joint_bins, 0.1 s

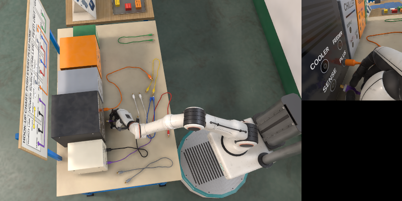R joints 25 54 91 76 -37 27, 734 -417 34, 66 -16 -73, -24 -97 0, 0, tips 25 50 154, 26 80 156, 9 62 96, -14 58 85, -30 57 77. Torso joints 585. Base. Camera 693 146 1683, -15 -35 -93, -94 33 3

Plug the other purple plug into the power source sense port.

128 125 125 157 129 90 0 128 130 127 128 127 127 128 128 127 128 128 127 128 128 128 128 128 128 128
